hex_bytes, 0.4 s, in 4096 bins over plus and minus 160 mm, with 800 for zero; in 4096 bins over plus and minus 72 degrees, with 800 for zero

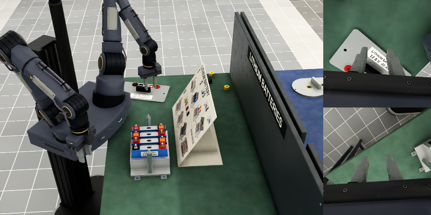R -307 976 1029, 0 100 0, 44 0 90, 33. L -91 1109 1673, -1 100 -1, -91 -1 -41, 36. Base. Camera 2071, -2 60 80, 100 3 0

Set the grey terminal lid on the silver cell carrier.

8057FD7FF800800800B2446B7B78868097FE496AB6800800800
